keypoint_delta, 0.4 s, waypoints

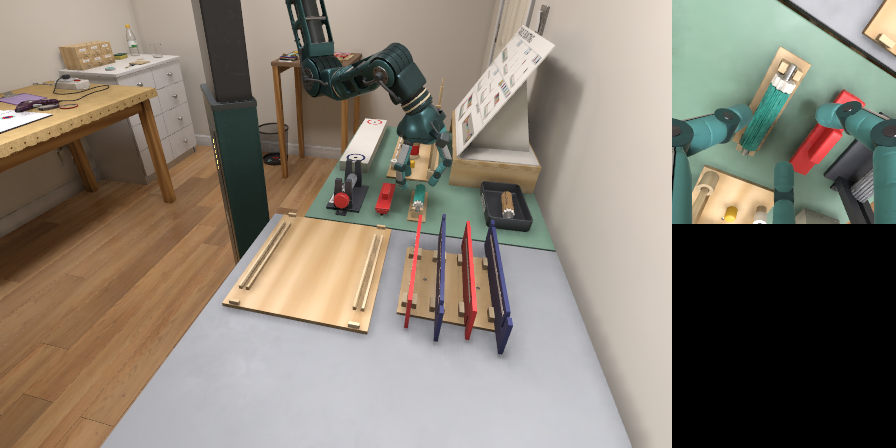R 176 372 756, 0 100 0, -96 0 26, 60, tips 0 -38 153, 33 19 153, -33 19 152. Base. Camera 454, 0 55 84, 100 0 0

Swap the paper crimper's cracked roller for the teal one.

R504545514487500506514499497t500509499i492495499m507496500 B501500500
